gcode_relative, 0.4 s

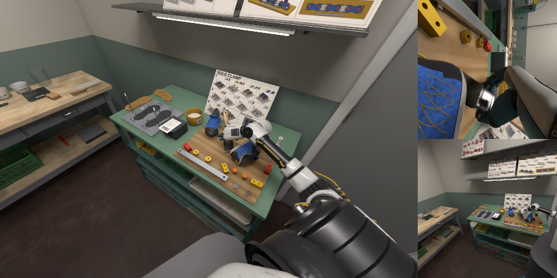R 524 -430 85, 60 -28 -75, 43 90 1, 45, tips 15 16 124, 24 75 125, 6 76 125, -10 43 56, -22 42 51. Base. Head -30 45. Camera 64 -46 670, 61 -35 -71, -50 -87 0

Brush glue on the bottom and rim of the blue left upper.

G91 G1 X-2.6 Y19.2 Z9.8 A0.0 B0.0 C0.0 S30.1
